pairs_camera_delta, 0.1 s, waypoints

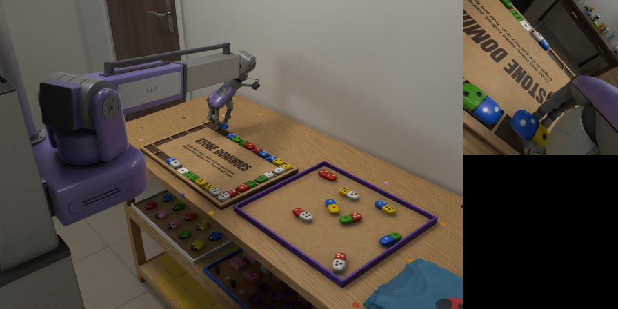R -39 -115 1887, -1 82 58, -80 34 -50, 24, tips 15 28 122, 23 67 123, 7 67 122, -8 28 64, -17 31 57. Base. Camera 883, -6 -87 -49

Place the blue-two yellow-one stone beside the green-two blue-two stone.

position x=+0 y=+0 z=+0 rotation rx=-0.2 ry=+0.2 rz=-0.1 grip=-15 thumb thumb_x=+2 thumb_y=+11 thumb_z=-4 index index_x=-1 index_y=-6 index_z=-1 middle middle_x=+0 middle_y=-6 middle_z=-2 ring ring_x=+0 ring_y=+1 ring_z=-2 little little_x=+1 little_y=-1 little_z=+1 | base forward=+0 left=+1 turn_left=+0.0
